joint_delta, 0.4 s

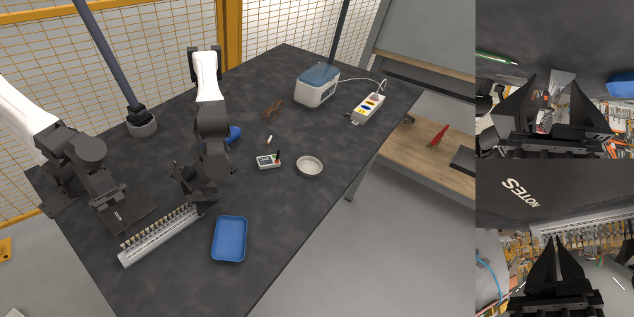R joints 9 -39 164 0 109 13, 322 -305 44, 81 -20 -55, 24 97 0, 7. L joints 46 58 45 57 55 -54, 393 -147 22, -21 -60 -77, 95 -30 -3, 65. Camera 718 -403 604, -40 57 -72, 82 58 0

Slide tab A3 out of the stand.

R485543498463488496500 L500504507496507496467
